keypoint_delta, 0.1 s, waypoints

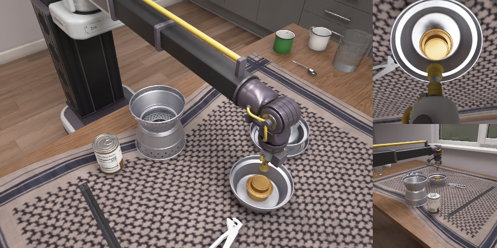R 204 652 478, 0 100 0, 77 0 64, 40. Camera 774, 0 71 70, 100 0 0

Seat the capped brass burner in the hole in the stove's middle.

R502536500531500525469500474
